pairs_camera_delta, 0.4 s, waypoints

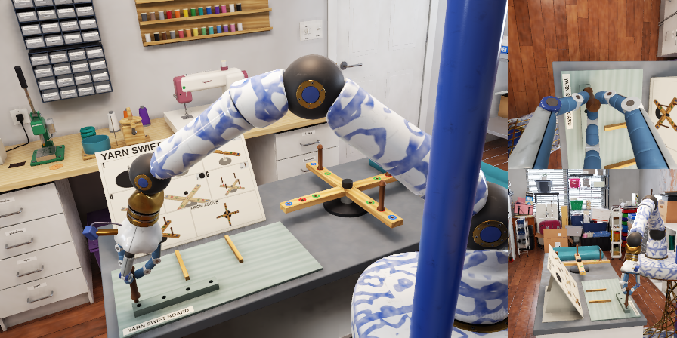R -255 219 838, -28 84 47, 14 -45 88, 9, tips 0 -13 146, 11 6 145, -10 6 146. Base. Camera 641, -8 -91 -42

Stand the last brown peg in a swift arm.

position x=+56 y=-73 z=+24 rotation rx=-0.1 ry=+7.4 rz=+3.0 grip=-9 thumb thumb_x=+0 thumb_y=+11 thumb_z=-5 index index_x=-13 index_y=-8 index_z=-8 middle middle_x=+14 middle_y=-8 middle_z=-9 | base forward=+0 left=+0 turn_left=+0.0
